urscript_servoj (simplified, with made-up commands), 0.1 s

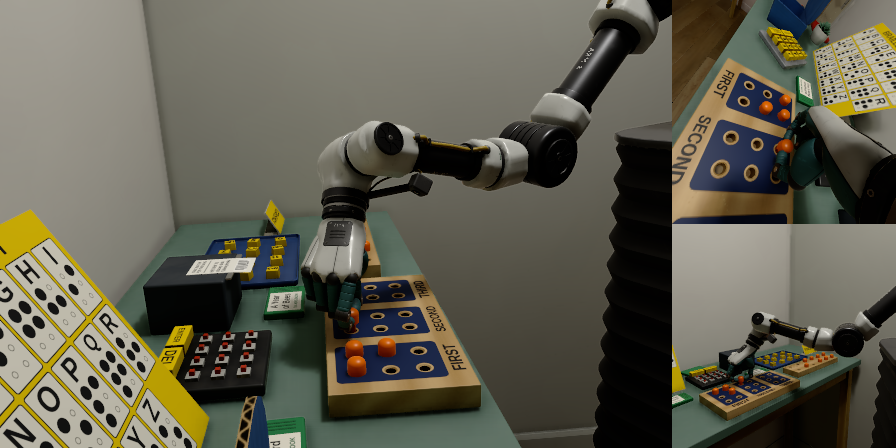R joints 37 4 67 30 -78 -46, 604 -192 40, 0 0 -100, 71 71 0, 8, tips 18 31 106, 18 62 108, 7 45 65, -10 42 58, -22 41 52. Torso joints 414. Base. Camera 945 370 365, -49 -83 -27, -85 52 -6
servoj([0.6465, 0.0771, 1.1752, 0.5227, -1.3615, -0.8072])
rq_move(234)
set_thumb([0.018, 0.031, 0.106])
set_index([0.018, 0.062, 0.108])
set_middle([0.007, 0.045, 0.065])
set_ring([-0.010, 0.042, 0.058])
set_little([-0.022, 0.041, 0.052])
set_torso([0.414])
set_base([0.000, 0.000, 0.0000])

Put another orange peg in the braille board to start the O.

servoj([0.6470, 0.0777, 1.1714, 0.5236, -1.3584, -0.8094])
rq_move(245)
set_thumb([0.018, 0.032, 0.105])
set_index([0.019, 0.058, 0.106])
set_ring([-0.010, 0.041, 0.058])
set_little([-0.021, 0.041, 0.052])
set_base([0.000, 0.000, -0.0002])
